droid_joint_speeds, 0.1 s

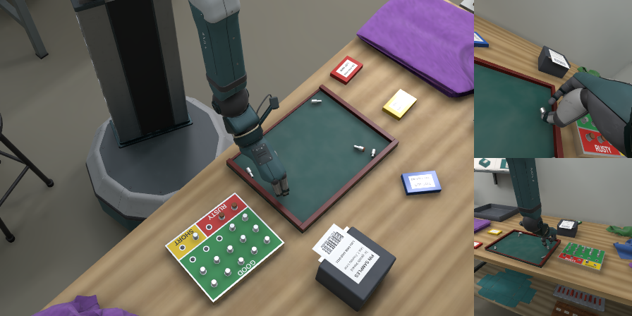R joints -14 77 94 -37 18, 626 165 42, 14 23 -96, 99 -1 15, 11, tips 15 28 124, 16 63 125, 6 44 73. Torso joints 840. Camera 1164 -145 1133, -50 19 -84, 38 93 -1

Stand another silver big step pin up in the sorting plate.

[0.06, 0.10, -0.01, -0.11, 1.24, 0.89, 0.000, 0.000, 0.000, 0.000, 0.000, 0.000, 0.000, 0.000, 0.000, 0.000]
